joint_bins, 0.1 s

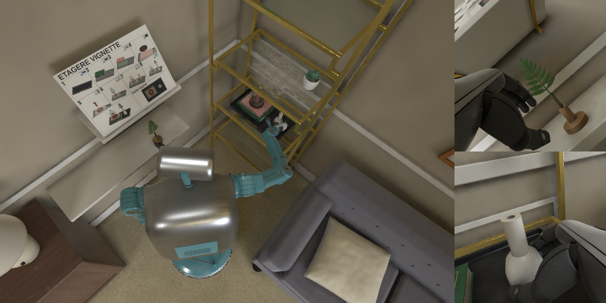R joints 33 53 -27 74 -5 -53 145, 609 -608 760, 78 -10 -62, -11 -99 2, 52, tips 15 14 124, 21 79 125, 4 82 125. L joints 13 8 -55 131 -80 -91 56, 442 145 885, 65 37 -66, -57 -34 -75, 42, tips 15 -18 125, 21 -75 126, 4 -76 125. Torso joints 208. Base. Camera -242 -48 2169, 43 -12 -89, -16 -99 5

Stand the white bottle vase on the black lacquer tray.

128 127 128 127 128 129 128 136 127 119 129 128 134 128 128 131 128 128 128 128 128 128 128 128 113 128 128 128 128 128 128 128 128 128 128 128 128 128
